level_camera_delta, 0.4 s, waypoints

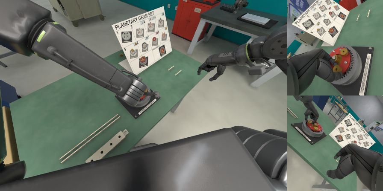R 265 300 295, 0 100 1, -74 -1 67, 25, tips 12 13 105, 12 66 106, 5 36 62, -9 33 55, -18 33 50. L -37 399 258, -1 100 0, 14 0 -99, 12, tips 14 -20 104, 13 -52 106, 6 -37 59, -9 -34 52, -18 -33 47. Base. Head -12 57. Camera 481, 0 84 54, 100 0 0

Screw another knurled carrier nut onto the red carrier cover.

R498500500500500500501t500500500i500500500m500501500r500500500l500500500 L499501499499605500488t500488497i503517494m500500496r500500497l500500497 B500500500 E501500
